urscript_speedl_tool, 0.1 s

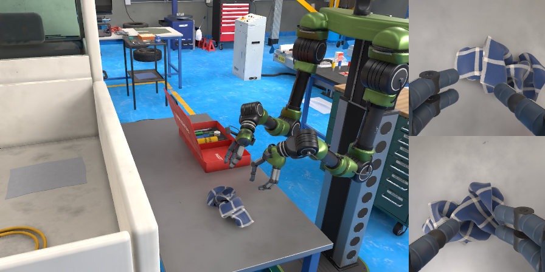R 121 710 1215, -44 86 -26, -14 23 96, 35, tips 0 -26 145, 12 26 147, -12 26 147. L 213 713 1082, -48 86 -15, -60 -20 78, 35, tips 0 26 145, 12 -26 146, -12 -26 146. Base. Camera 1703, 1 44 90, 100 -2 0

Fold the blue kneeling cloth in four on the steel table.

speedl(in_tool([0.067, -0.008, 0.117, -0.28, -0.54, 0.05]), a=5) # right
rq_move(199) # right
set_thumb([0.000, 0.000, 0.000]) # right
set_index([0.000, 0.000, 0.000]) # right
set_middle([0.000, 0.000, 0.000]) # right
speedl(in_tool([0.006, -0.013, 0.088, 0.27, -0.56, -0.21]), a=5) # left
rq_move(189) # left
set_thumb([0.000, 0.000, 0.000]) # left
set_index([0.000, 0.000, 0.000]) # left
set_middle([0.000, 0.000, 0.000]) # left
set_base([0.000, 0.000, 0.00])
